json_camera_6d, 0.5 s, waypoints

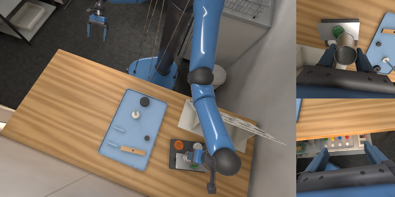R -323 -389 955, -23 87 44, -96 -27 4, 94. L 207 255 641, -6 34 94, -95 -30 5, 54. Base. Camera 1761, 6 -32 -95
{"right": {"position": [-0.323, -0.389, 0.955], "rotation": [-0.154, 0.412, -0.898, -0.961, -0.274, 0.039], "gripper": 0.094}, "left": {"position": [0.207, 0.255, 0.641], "rotation": [-0.302, 0.891, -0.338, -0.951, -0.305, 0.046], "gripper": 0.054}, "base": [0.000, 0.000, 0.000]}

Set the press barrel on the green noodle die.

{"right": {"position": [-0.322, -0.389, 0.955], "rotation": [-0.154, 0.412, -0.898, -0.961, -0.274, 0.039], "gripper": 0.094}, "left": {"position": [0.224, 0.265, 0.645], "rotation": [-0.185, 0.926, -0.329, -0.981, -0.194, 0.007], "gripper": 0.044}, "base": [0.000, 0.000, 0.000]}
